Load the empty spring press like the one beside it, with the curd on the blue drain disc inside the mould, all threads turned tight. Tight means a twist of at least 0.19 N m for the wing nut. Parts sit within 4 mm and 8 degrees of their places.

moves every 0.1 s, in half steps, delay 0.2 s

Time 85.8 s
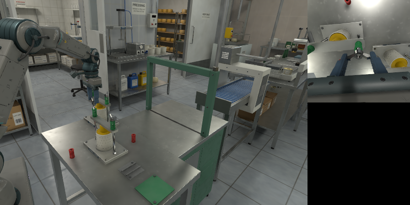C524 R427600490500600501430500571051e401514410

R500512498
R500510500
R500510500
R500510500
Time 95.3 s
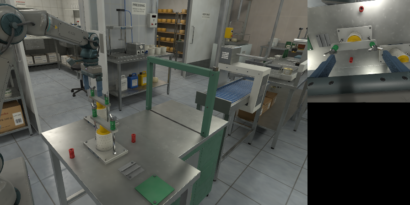C524 R432581475500600501430500571110e399505395

hold
hold
hold
hold
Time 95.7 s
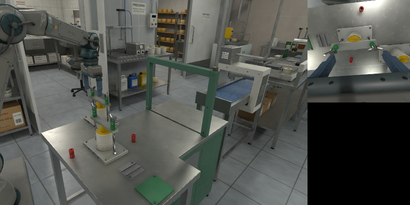C524 R432581475500600501430500571110e399505395

done
